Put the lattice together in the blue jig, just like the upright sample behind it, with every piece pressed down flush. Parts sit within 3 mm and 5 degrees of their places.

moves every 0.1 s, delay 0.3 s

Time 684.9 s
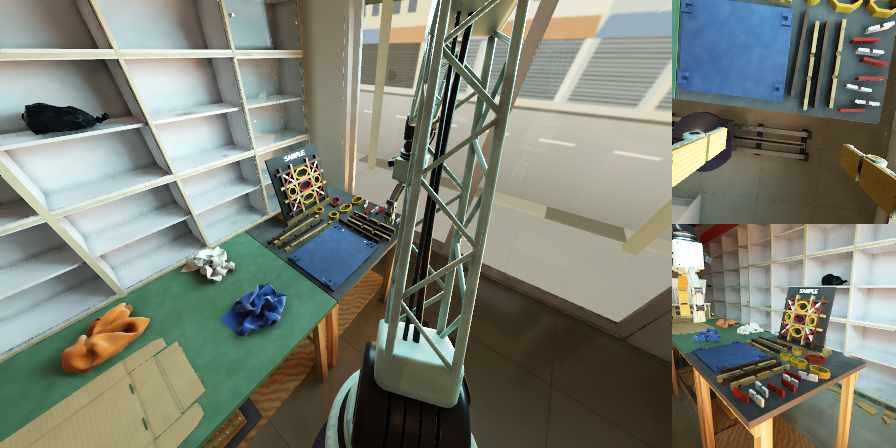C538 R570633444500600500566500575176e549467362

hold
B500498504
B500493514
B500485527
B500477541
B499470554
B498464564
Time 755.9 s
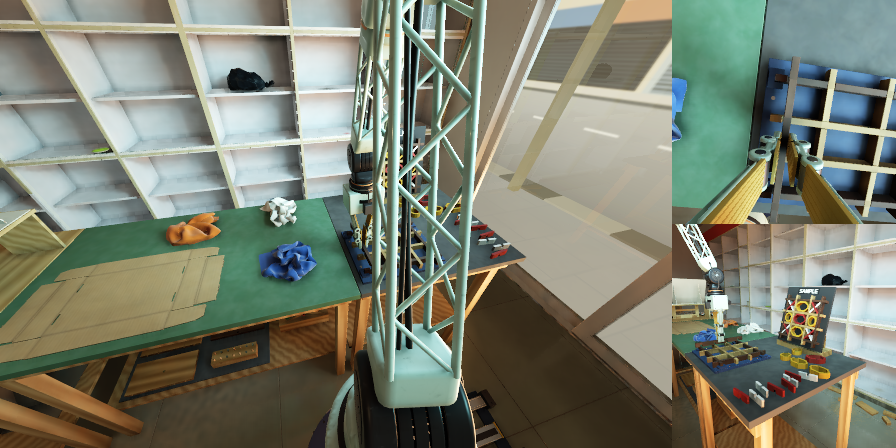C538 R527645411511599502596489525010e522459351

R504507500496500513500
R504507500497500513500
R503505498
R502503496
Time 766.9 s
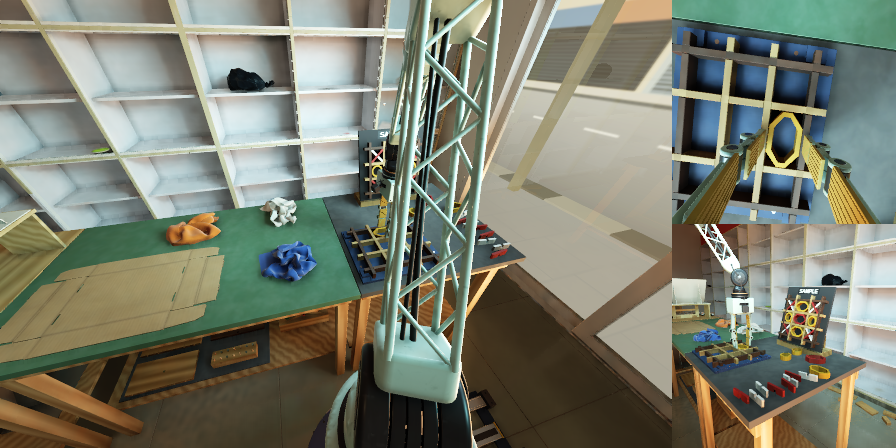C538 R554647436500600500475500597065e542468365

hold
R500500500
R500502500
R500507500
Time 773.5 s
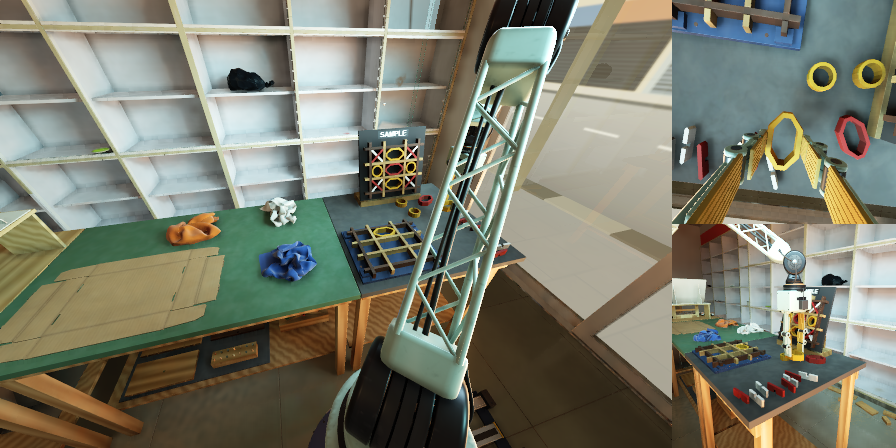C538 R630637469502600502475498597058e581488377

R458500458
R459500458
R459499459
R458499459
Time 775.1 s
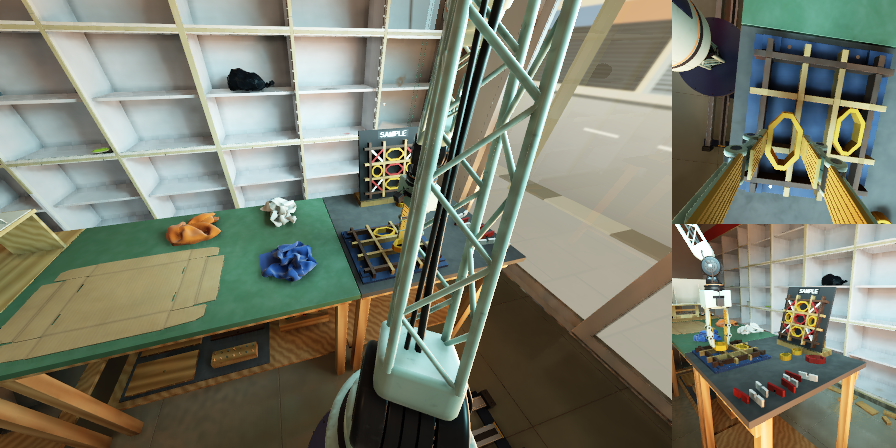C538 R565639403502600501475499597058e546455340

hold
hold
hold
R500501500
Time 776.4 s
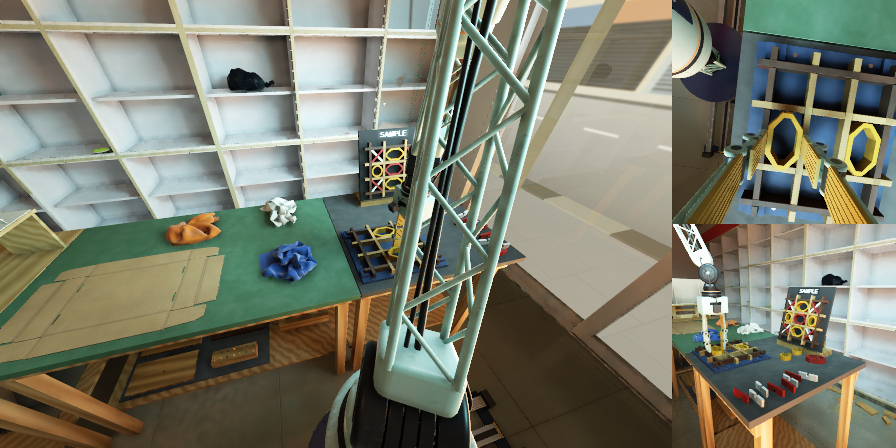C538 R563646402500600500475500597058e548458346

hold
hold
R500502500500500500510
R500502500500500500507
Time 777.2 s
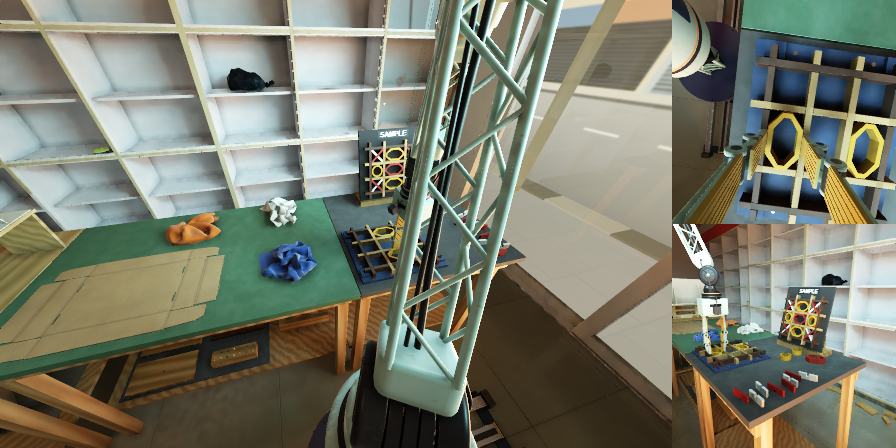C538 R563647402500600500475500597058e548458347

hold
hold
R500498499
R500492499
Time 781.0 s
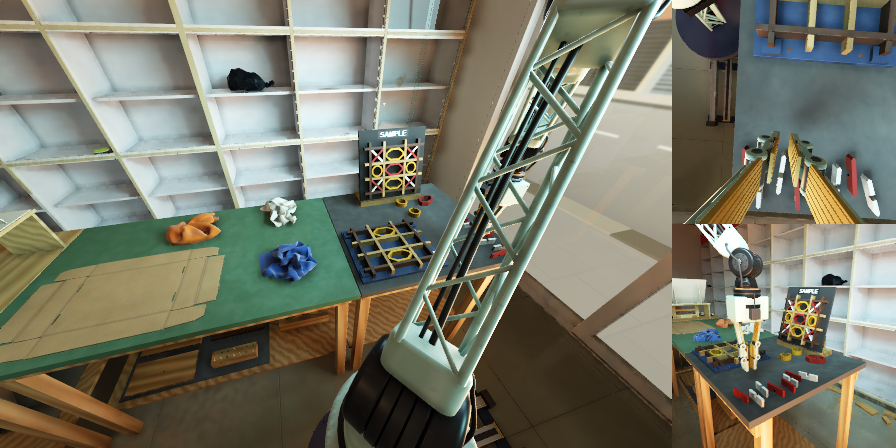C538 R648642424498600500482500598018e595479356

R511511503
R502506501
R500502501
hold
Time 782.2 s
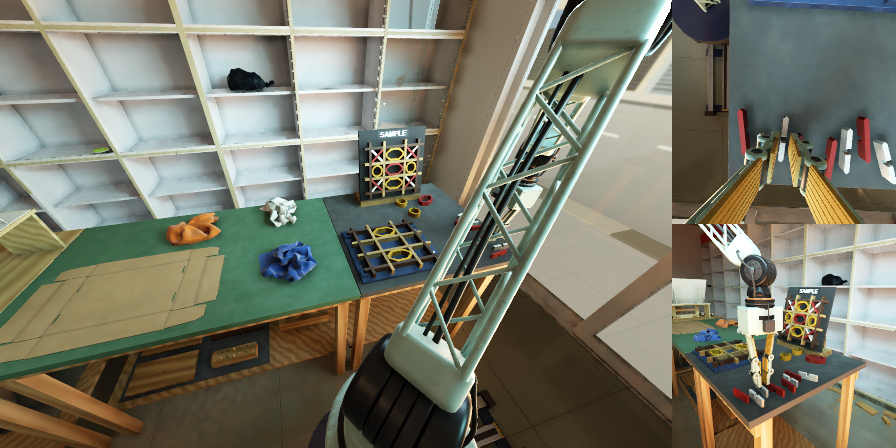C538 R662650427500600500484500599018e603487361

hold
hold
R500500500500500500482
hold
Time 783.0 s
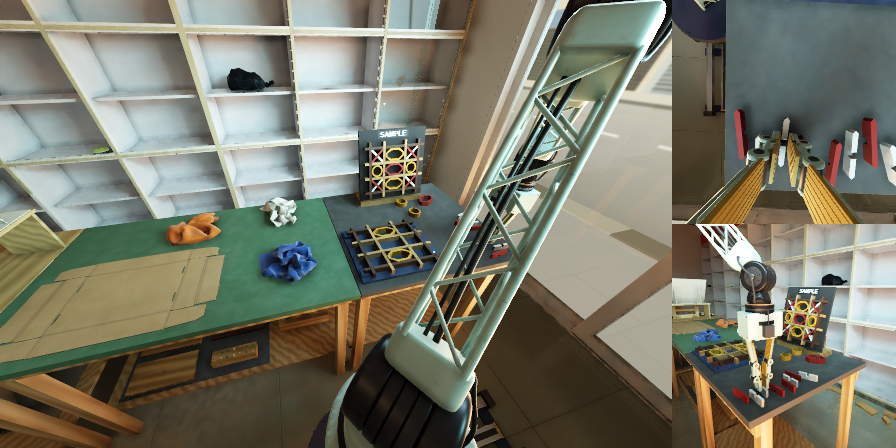C538 R661652427500600501484499599008e604488362

R500497500
R500491500
R498480500
R494469499500502500500
R483467496499505500500
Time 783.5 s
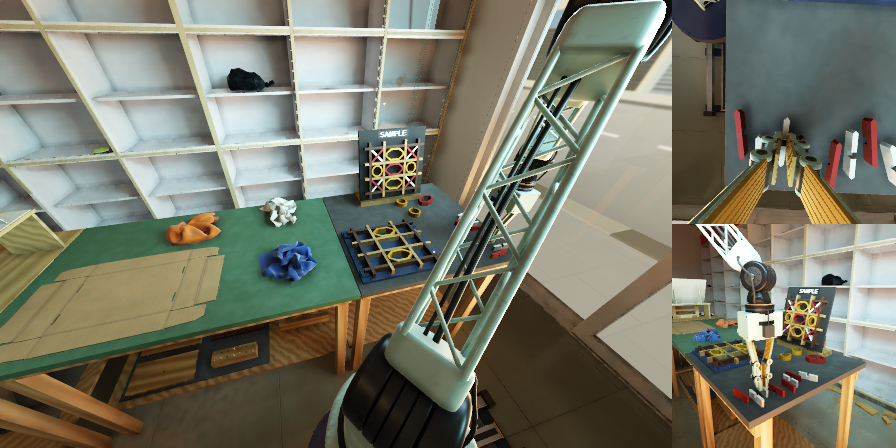C538 R661651427500600501484499599008e603487361

R468473492499508500500
R455485488499511501500
R448493486499513501500
R445497486499514502500
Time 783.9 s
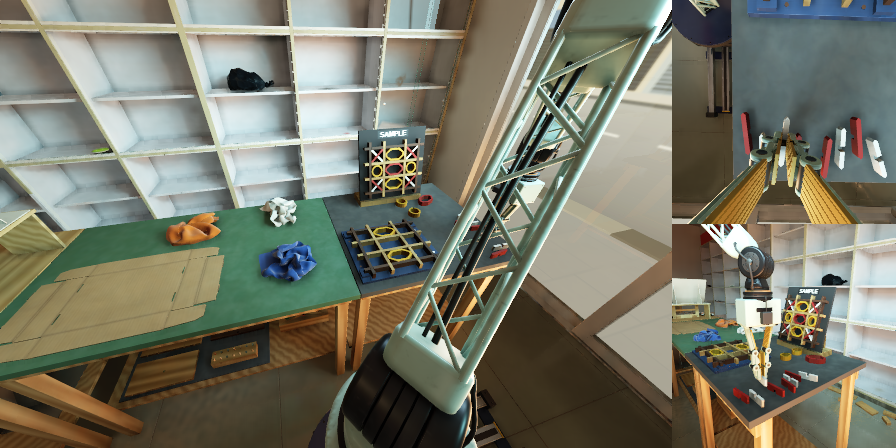C538 R655639426501600501490499600008e595479355

R444499486499514502500
R444500485499514502500
R443501485499514502500
R444500485499514502500
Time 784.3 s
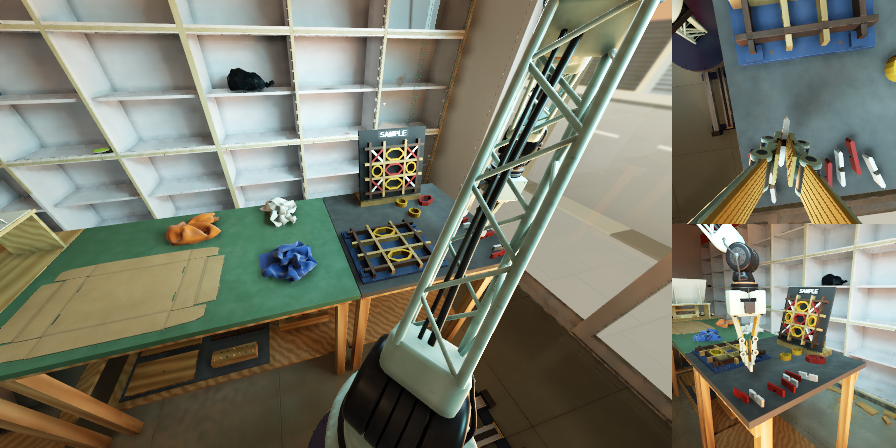C538 R633637420502600501510499599008e582469351

R444500485499515502500
R444500485499515503500
R445501486499514503500
R451504488499512503500
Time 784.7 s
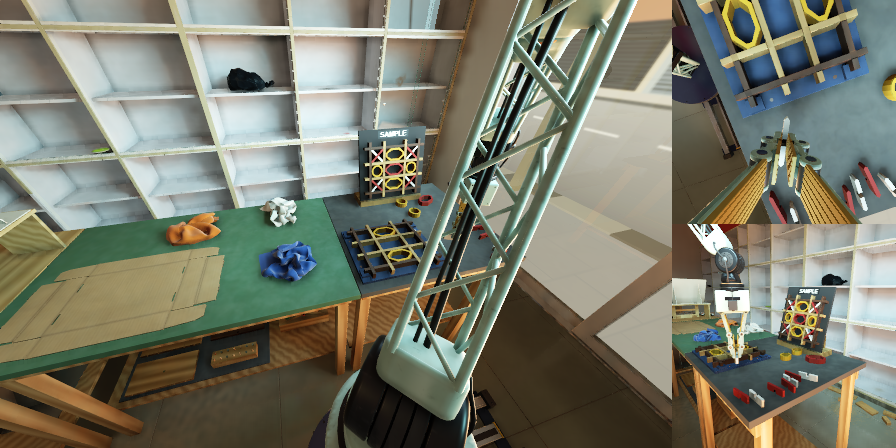C538 R612637414502600501528498596008e569463347

R458508490499510502500
R471511493500508502500
R484512496
R495509498
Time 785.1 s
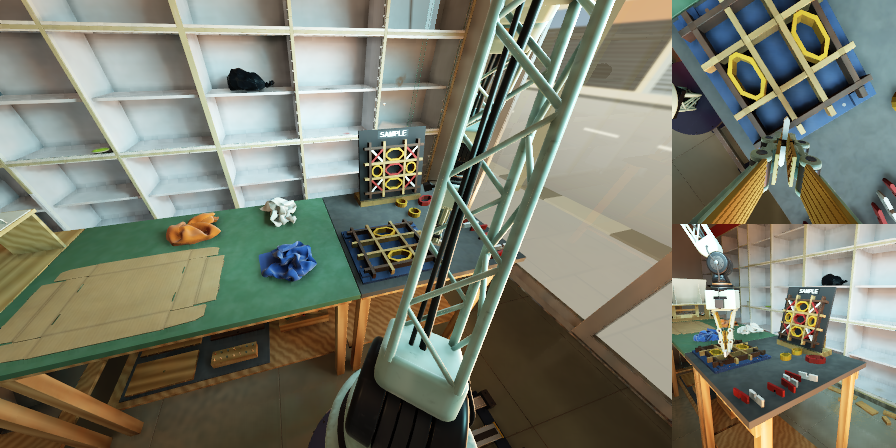C538 R589638409502600500547499588008e559459344

R499505500
hold
hold
hold
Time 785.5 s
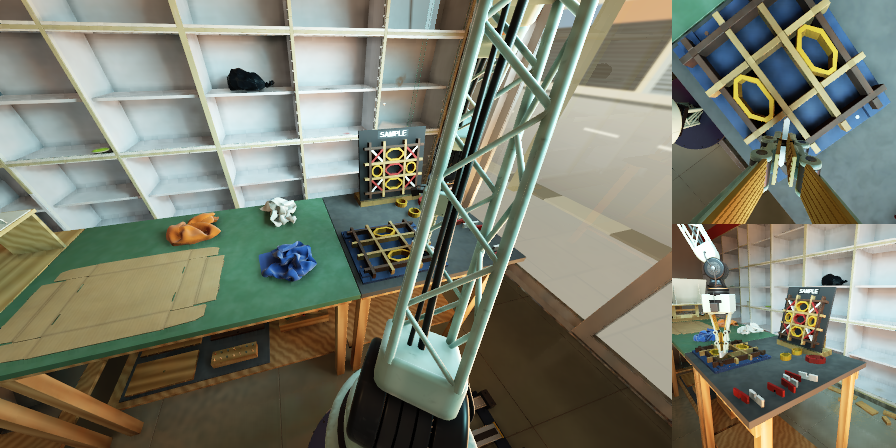C538 R585642407501600500550499586008e558460346

R500502500
R500503499
R500506499
R500508500
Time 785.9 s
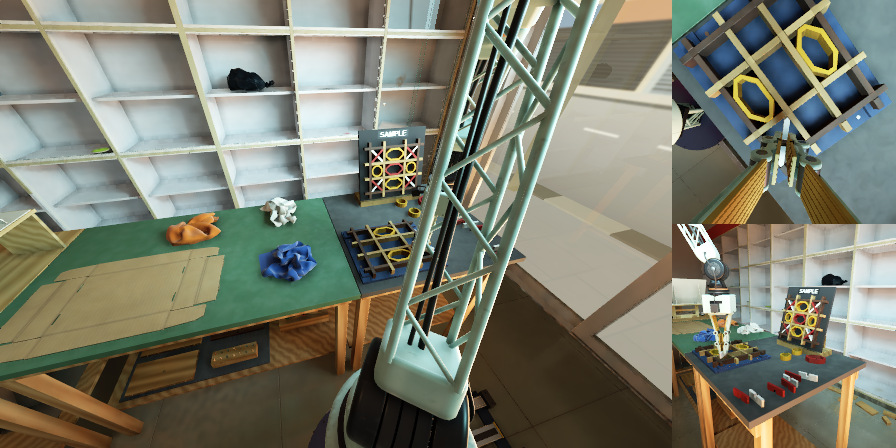C538 R585642407500600500550499587008e558460346

R500512501
R500514500
R500514500
R500512500
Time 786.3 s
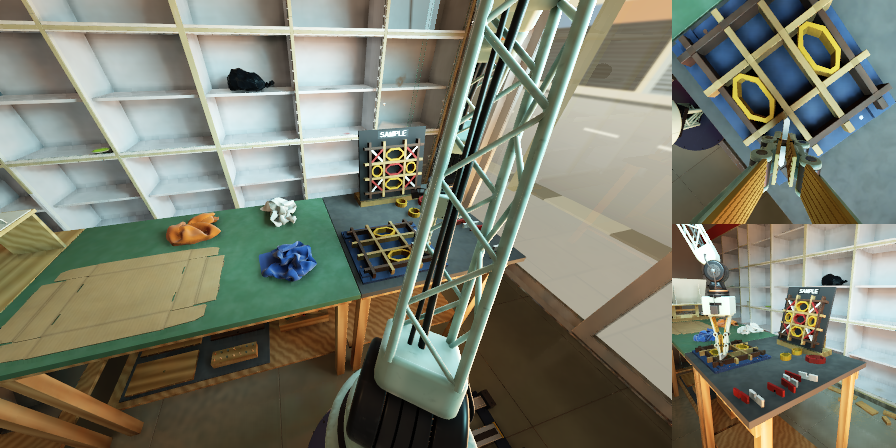C538 R585646407500600500550500587008e560461349

R500506500
hold
hold
R500503500500500500510
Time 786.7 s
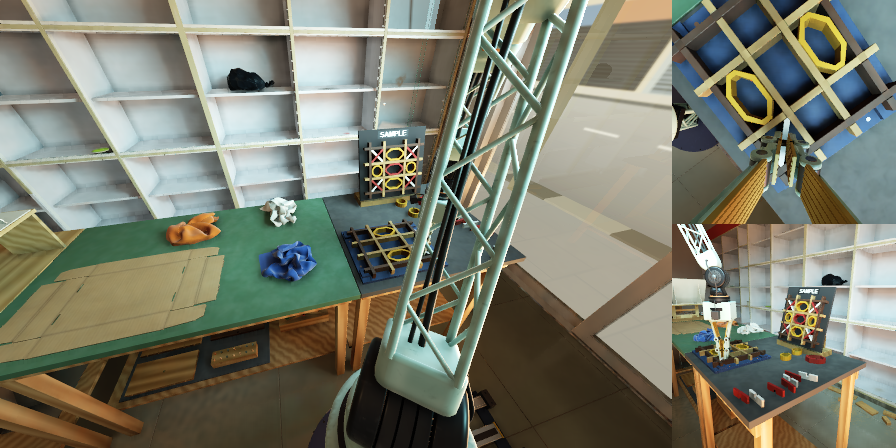C538 R585650407500600501550499587008e561463352

R500503500500500500507
hold
hold
R500496499
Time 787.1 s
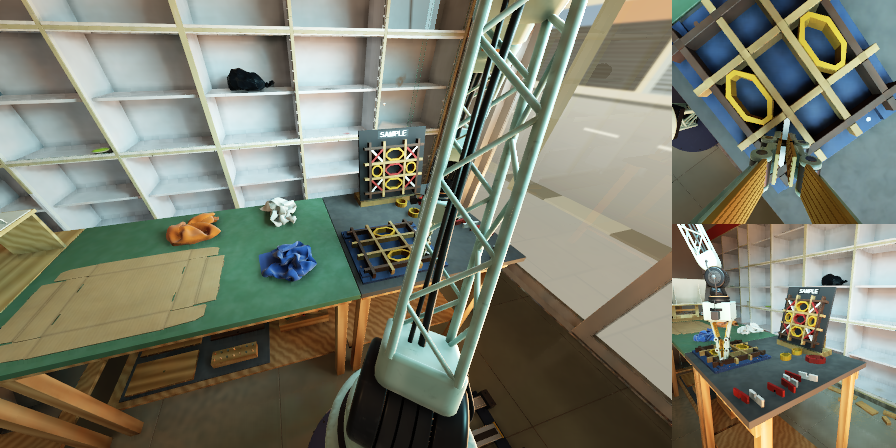C538 R585649407501600501550499587008e561463352

R500490500
R501481501
R503471503500499500500
R511466510500495500503
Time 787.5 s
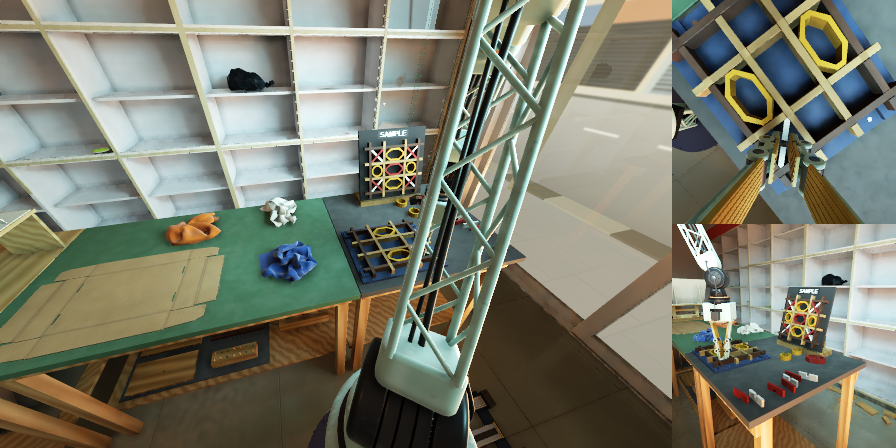C538 R585649407500600500550499587015e561463351

R520468519500491500500
R530479528499487500500
R536489534499484500500
R540496538499483500500
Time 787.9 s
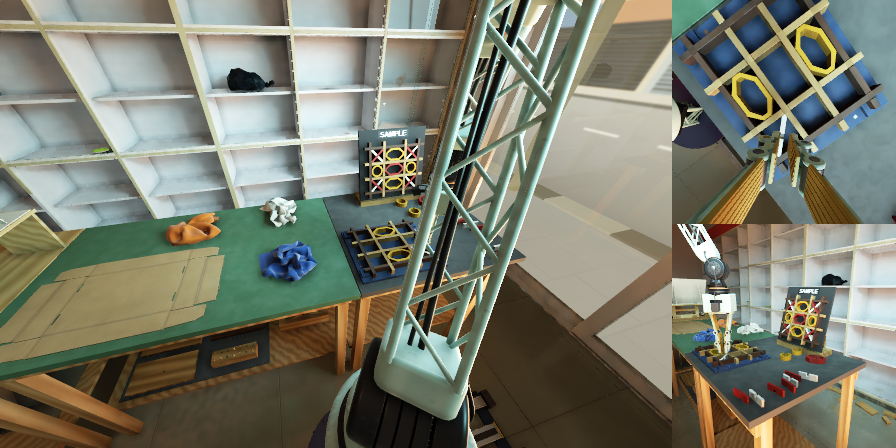C538 R588637410501600501546498589016e559459344

R541500539500483500500
R542501539501482499500
R541502538501482499500
R541501538501482499500
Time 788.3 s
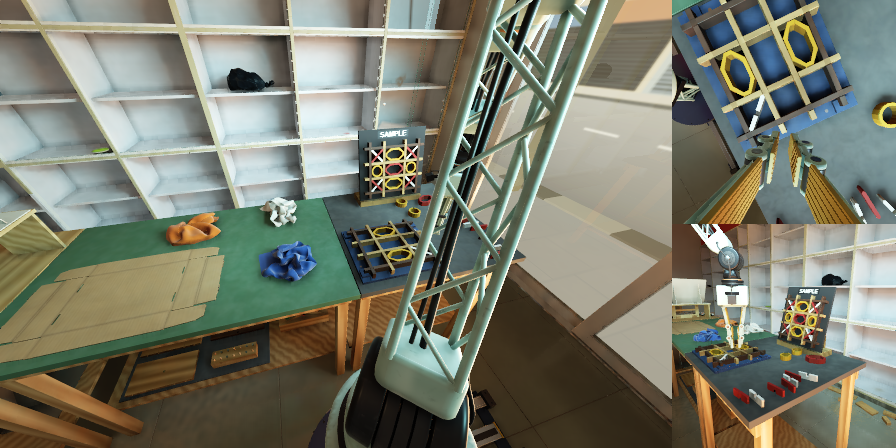C538 R605632426499600499522501597018e567465352

R542502539501482499500
R541502539502482498500
R541502538502483498500
R542501538502482499500
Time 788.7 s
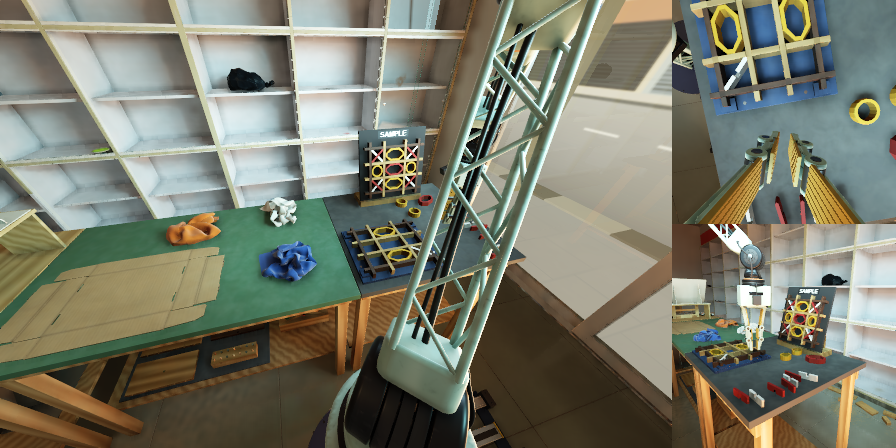C538 R619632439499600499500501600018e577475362

R542501539502482499500
R541503539502482499500
R540504538502483498500
R538509535502484498500
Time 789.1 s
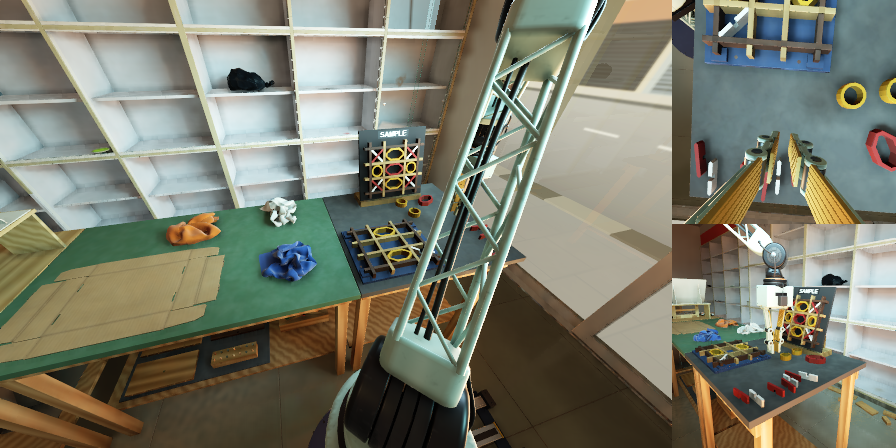C538 R636632455498600499474501597018e587487372

R533516531502486498500
R526524524502489498500
R517529517502493499500
R509527509502496499500
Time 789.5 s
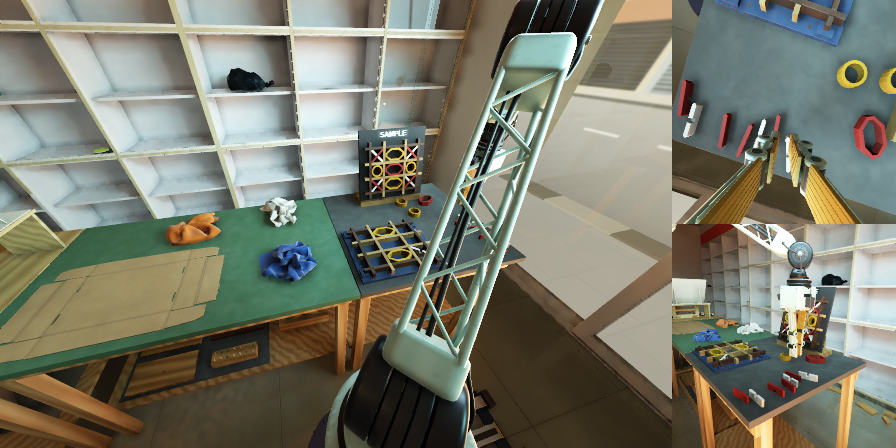C538 R653635472499600498450501587018e596502382

R504520504
R501512501
hold
R500502500501500499500
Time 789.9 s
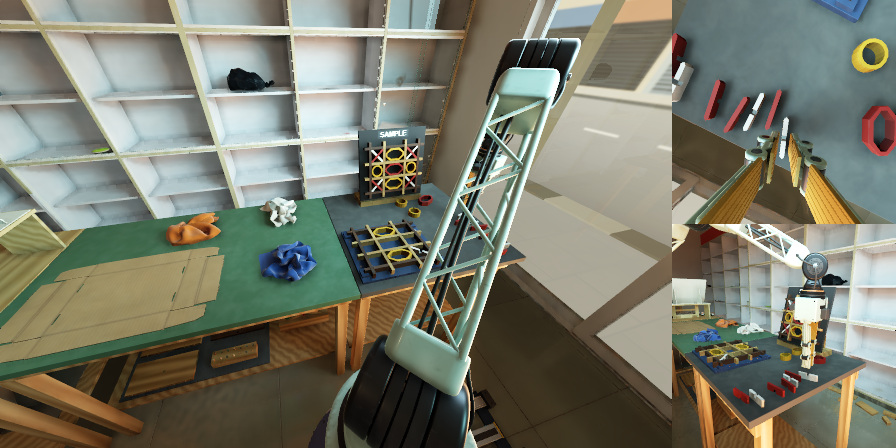C538 R658645476499600499444500583018e601511387

hold
hold
R500504500
R500509500500499500500
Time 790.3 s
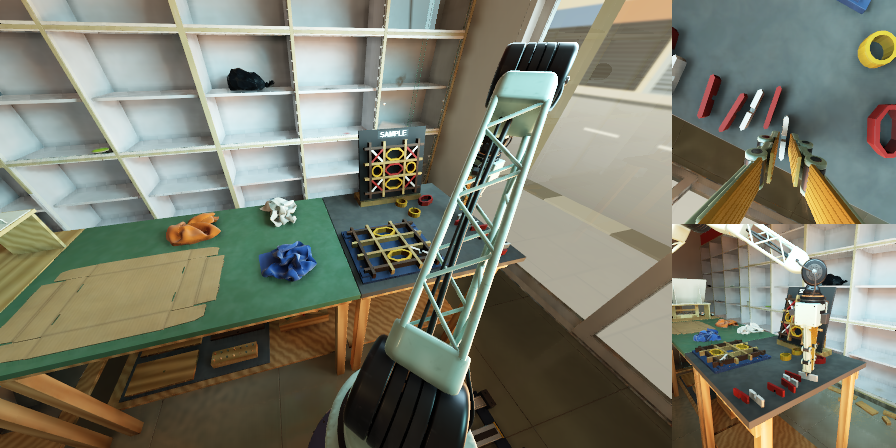C538 R658647476500600500444500583018e600510387

R500514500
R500515500
R500512500
R500508500
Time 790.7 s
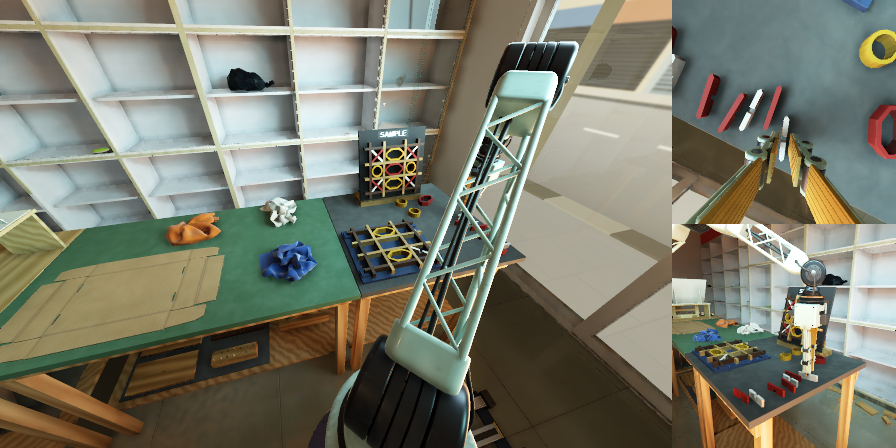C538 R658650476500600500443500582018e601512388

R500504500
hold
hold
R500499500500500500482
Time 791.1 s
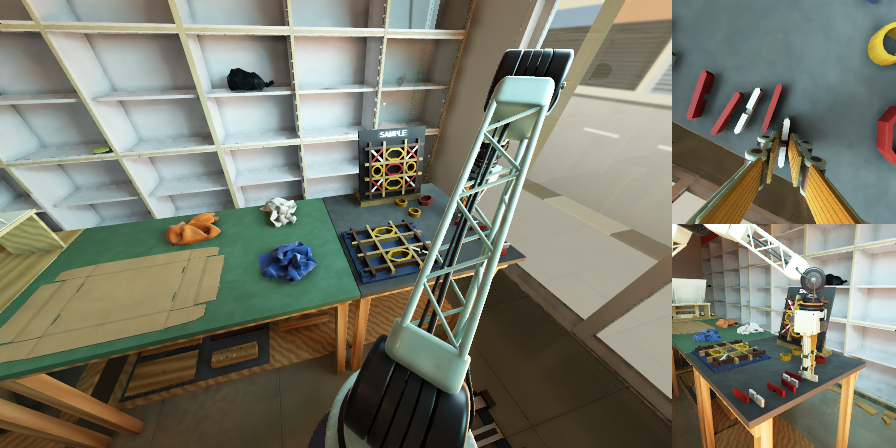C538 R658654476500600500443500582018e601513389

hold
hold
hold
hold
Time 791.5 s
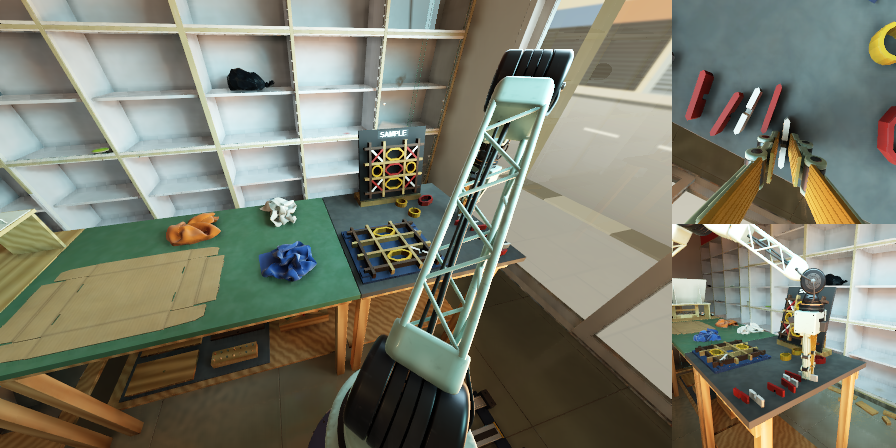C538 R658654476500600500443500582014e601513389

hold
R500499500
R500494500
R500486500
R497473497
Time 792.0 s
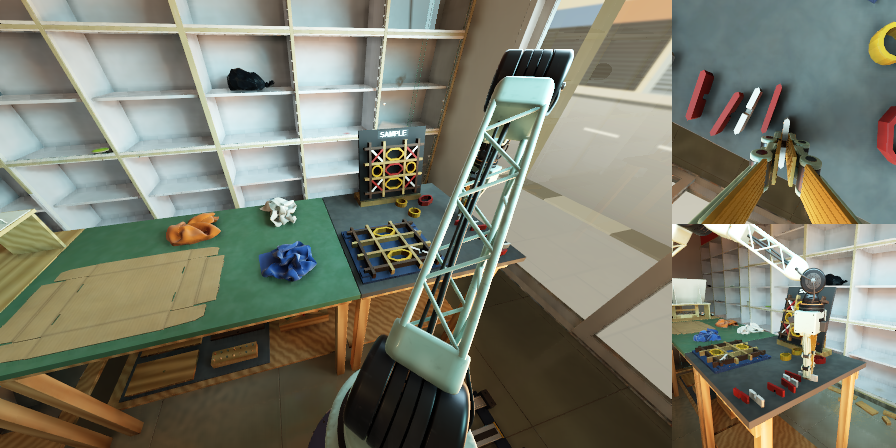C538 R658653476500600500443500582008e601513389

R491466493500499500500
R477469484500498500500
R465479477499496500500
R456489470499495500500
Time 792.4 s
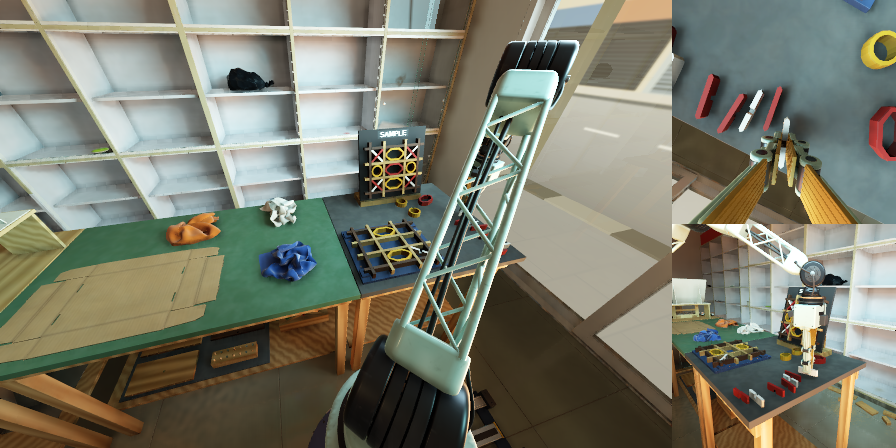C538 R656644475500600501443500582008e599507386

R452495468498495501500
R451499467498495502500
R451499467498495502500
R452499467498495502500
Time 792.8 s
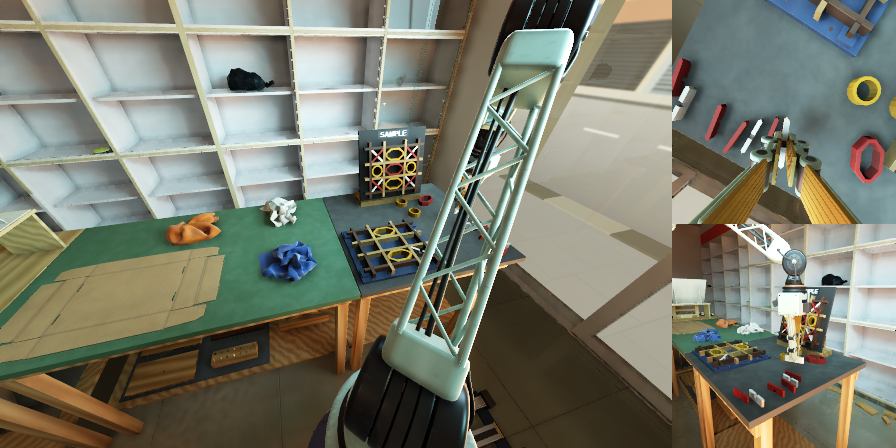C538 R640638464502600502438500578008e588491377

R452500467498495502500
R451500467498495502500
R451500466498495502500
R451500467498495501500
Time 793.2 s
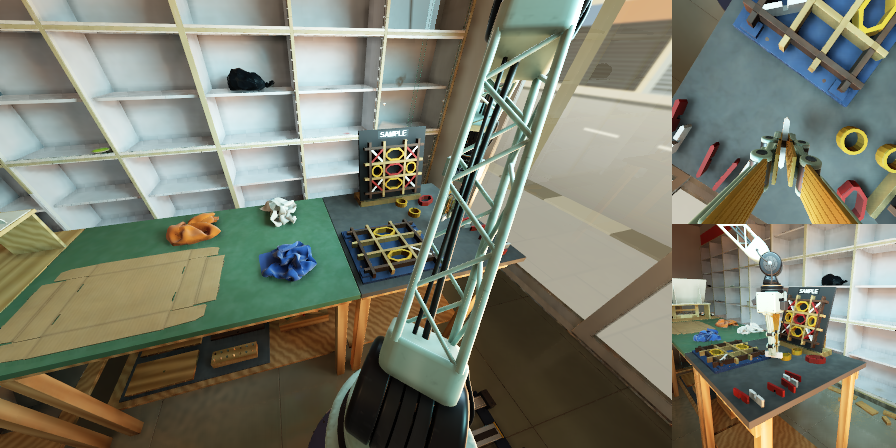C538 R617638448501600501431500573008e576479368

R452500467498495502500
R451500467498494502500
R452500467498494502500
R451500467498495502500
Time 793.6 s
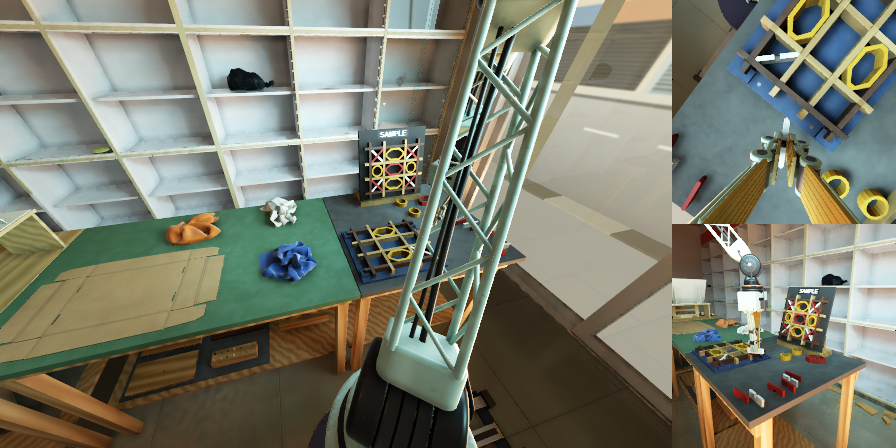C538 R600638436502600501427500568008e565469360

R452499467498495502500
R451500467499495502500
R451500467499495502500
R451500467499495502500
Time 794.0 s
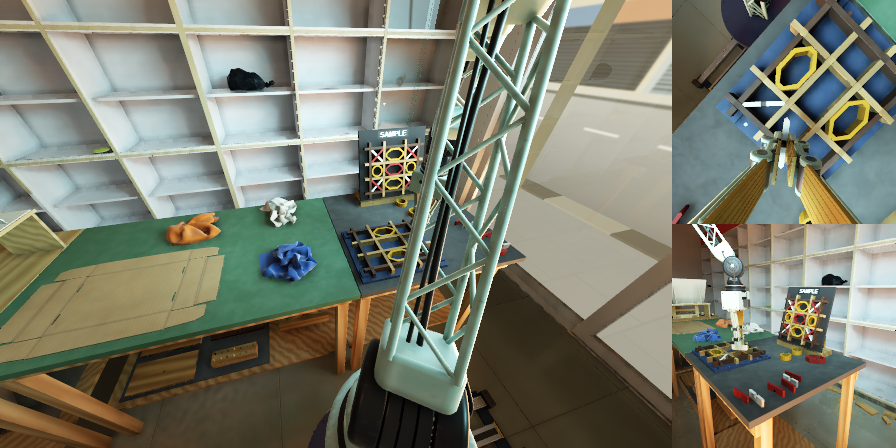C538 R580638422501600501422500562008e554462351

R452500467498495502500
R452501468498495502500
R454502470498495502500
R460505473498495502500
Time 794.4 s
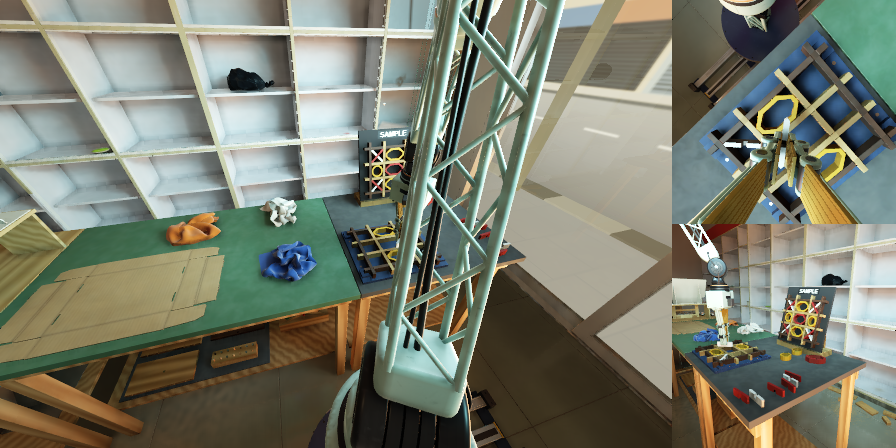C538 R560638408502600502418501557008e543456343

R468509478499496502500
R481511486
R491511494
R498507500
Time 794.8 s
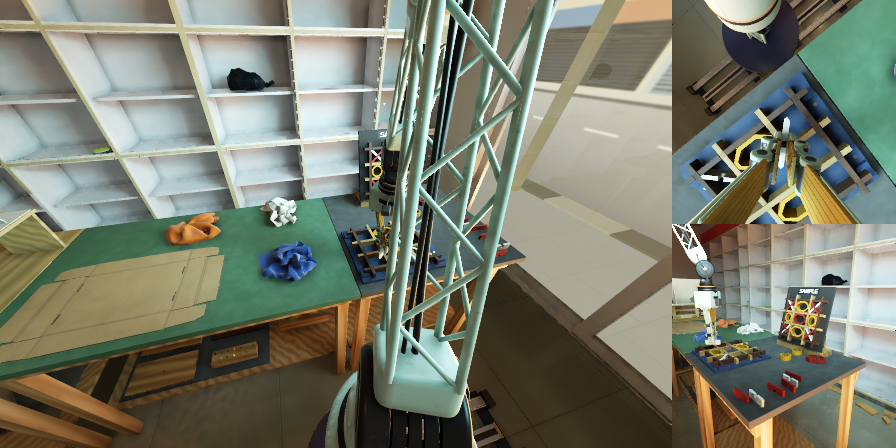C538 R543640397502600501414501551008e535453338

R499503501499500502500
hold
hold
R501502501
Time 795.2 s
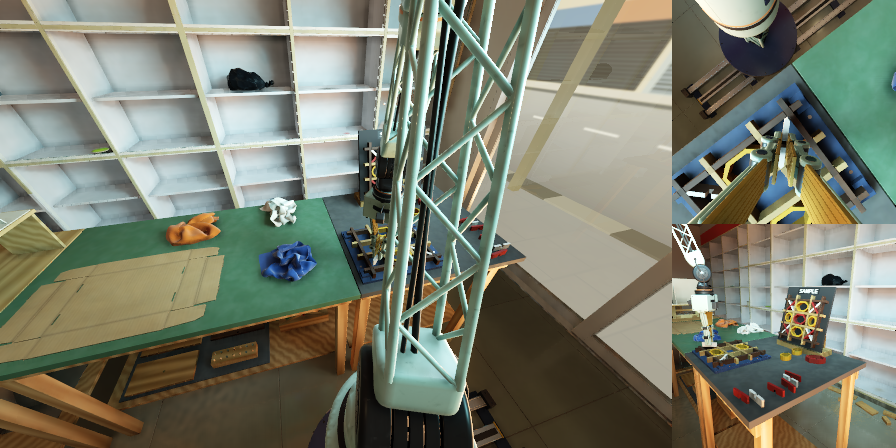C538 R540643395500600500414500550008e535454341

R501504502
R500506502
R500508500
R500512500
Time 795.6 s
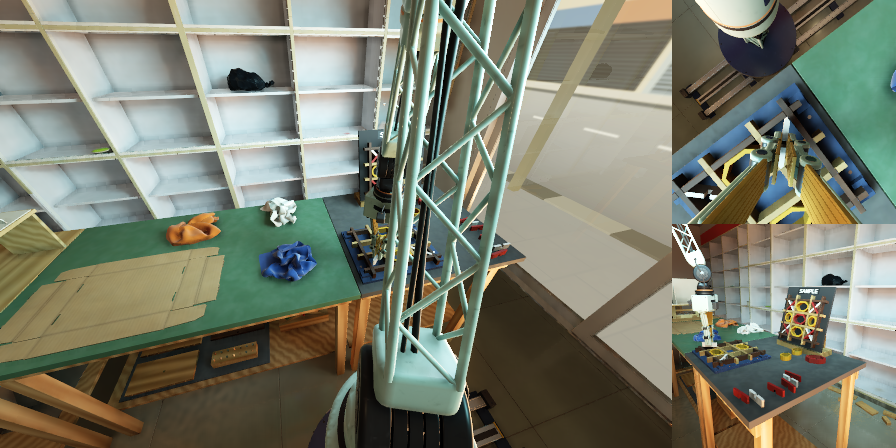C538 R541644396499600500414499550008e535455342

R500514500
R500513500
R500510500
R500507500
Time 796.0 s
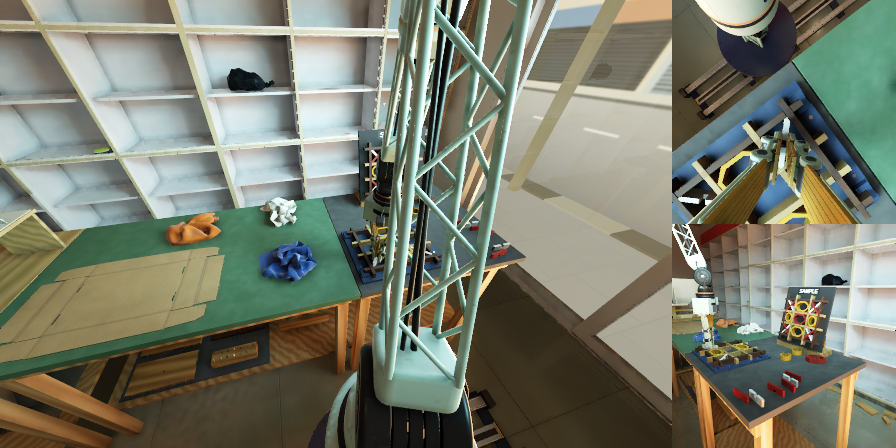C538 R541648396499600500414500550008e536457346

hold
hold
R500503500500500500510
R500503500500500499507
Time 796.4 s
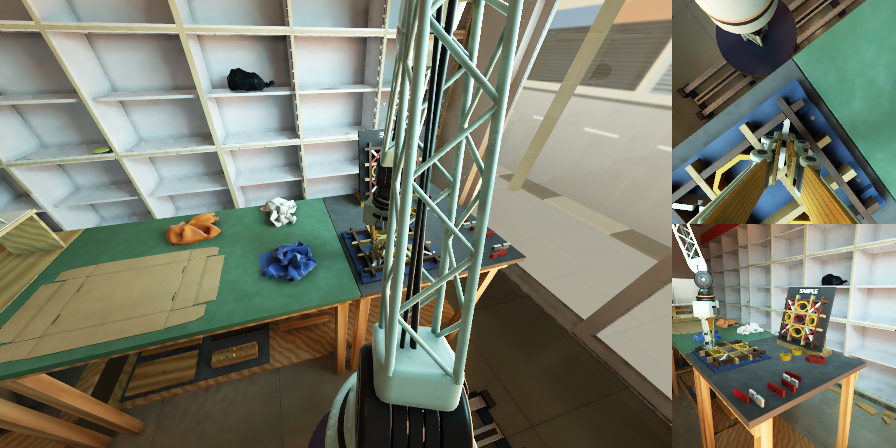C538 R541651396499600500414500550008e536458349

hold
hold
R500499499
R500492499
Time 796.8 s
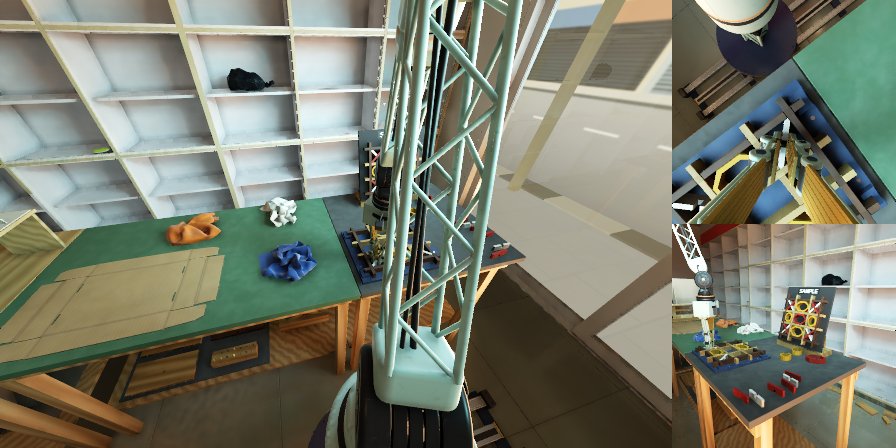C538 R541651396500600500414500550018e536458349

R500485500
R503473502
R508465504500502501500
R520464511500504501497
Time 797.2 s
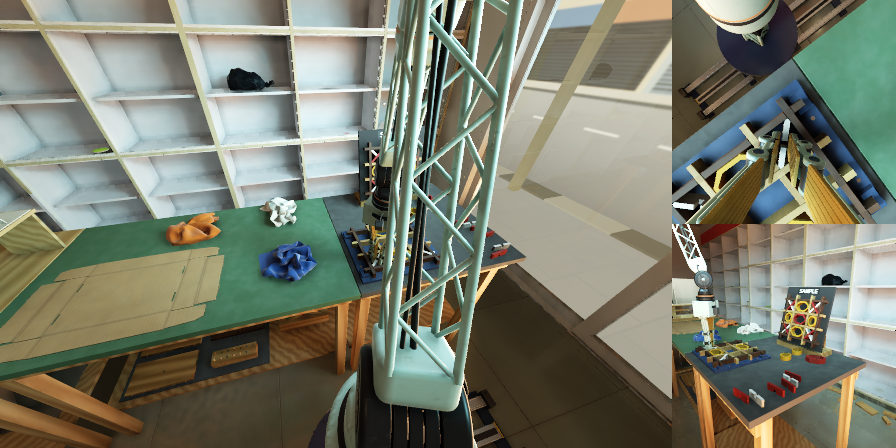C538 R541647396500600500414500550015e535457346

R533471517500506500497
R544483523499508500497
R550493525499510500500
R553500528500510499497
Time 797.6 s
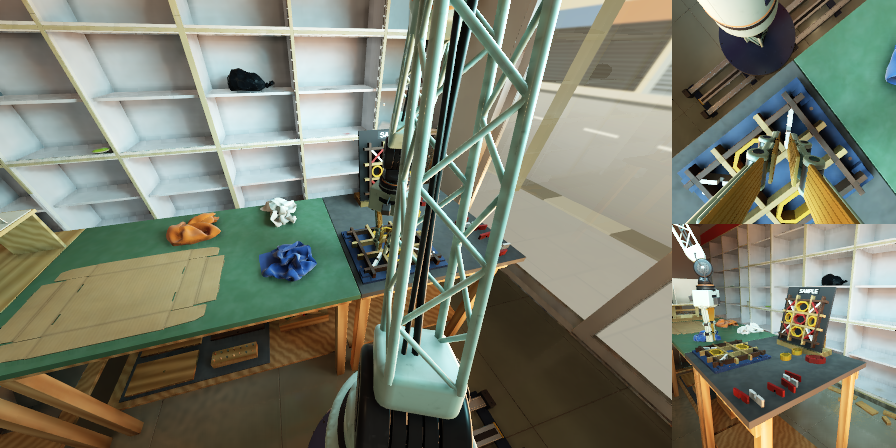C538 R548635400499600501416499555015e538452335

R553501527500510498497
R554500528500510497500
R554501528500510497500
R554501528501510497500
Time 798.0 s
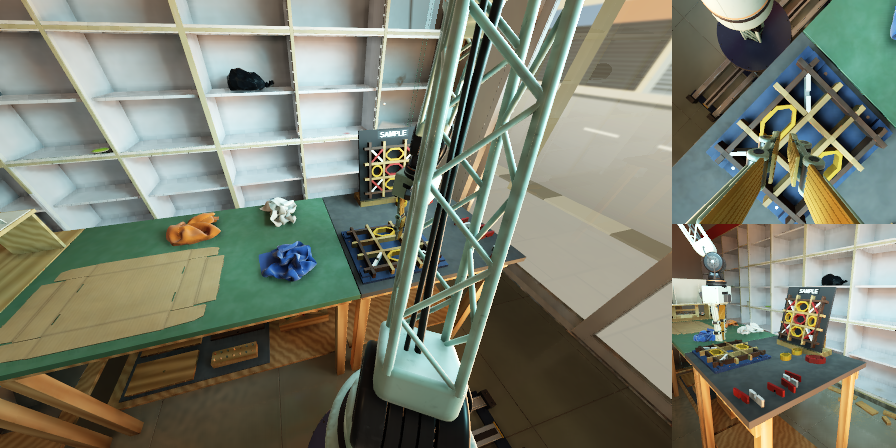C538 R571633412497600500426498567012e549455341

R554501527501510498500
R554501528501510498500
R555501528501510498500
R553502527501510497500
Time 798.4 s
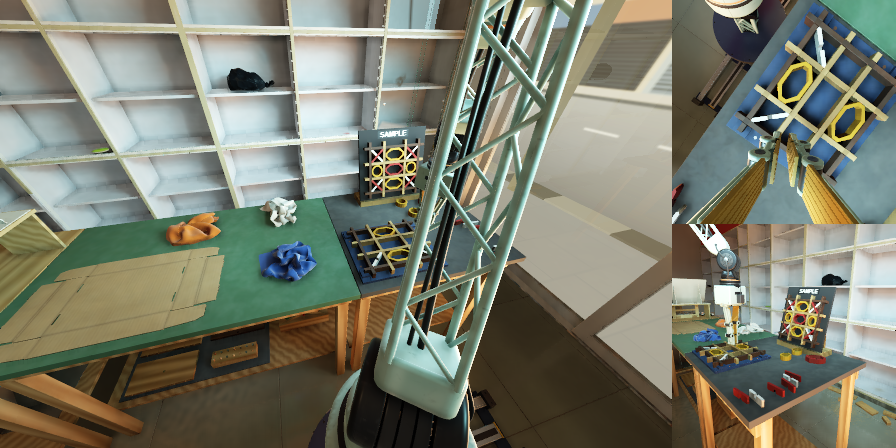C538 R590633422498600499435499576012e560461349

R554502527501511497500
R553501528501511498500
R554501528501510498500
R554502527501509498500
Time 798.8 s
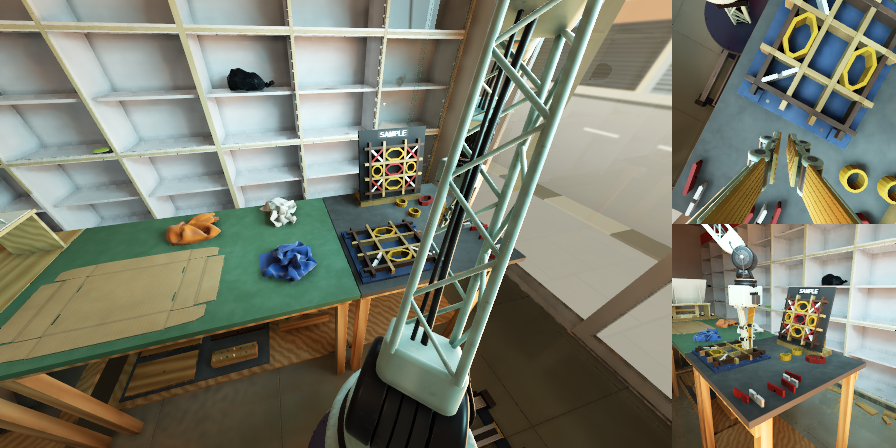C538 R612633433498600499446499584012e572469356

R554502527501510498500
R554502527501510498500
R552504527501510498500
R548510525501509497500
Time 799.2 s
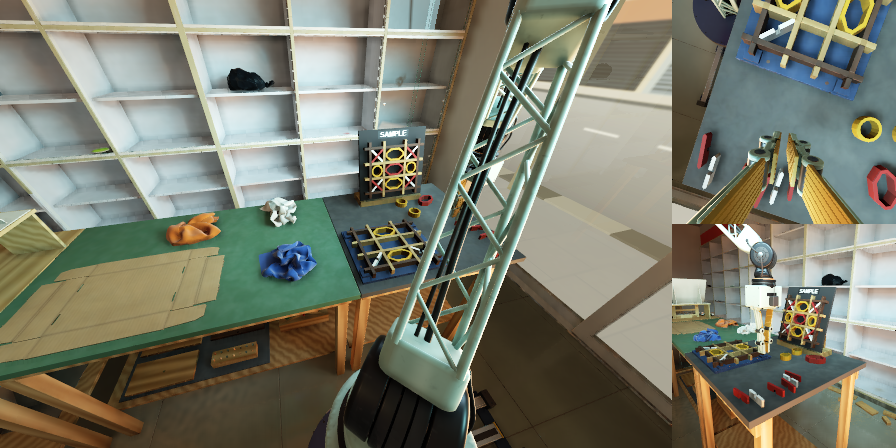C538 R637633445498600499461500592012e584479364

R542518522501508497500
R530526516502506498500
R519530510
R509526504502501498500
